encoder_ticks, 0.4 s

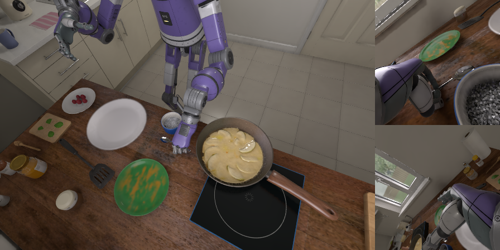R joints 41 30 -4 134 -122 68 -84, 461 -68 1195, 16 98 -11, 95 -18 -26, 96, tips 15 -12 123, 21 106 124, 4 106 125, -13 107 122. L joints 33 26 1 92 25 -62 3, 551 323 856, 11 -3 -99, -99 -4 -11, 0, tips 18 -36 105, 19 -53 108, 6 -44 68, -10 -40 60. Torso joints 482. Camera 777 532 1508, -44 -31 -85, -45 89 -9
2512,2386,1999,3578,657,2820,1097,96,15,-12,123,21,106,124,4,106,125,-13,107,122,2423,2340,2054,3093,2336,1342,2084,0,18,-36,105,19,-53,108,6,-44,68,-10,-40,60,482

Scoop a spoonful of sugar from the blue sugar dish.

2512,2386,2000,3578,657,2820,1097,96,15,-12,123,21,106,124,4,106,125,-13,107,122,2428,2346,2054,3113,2338,1318,2090,0,19,-42,104,20,-48,105,7,-44,64,-10,-41,57,482
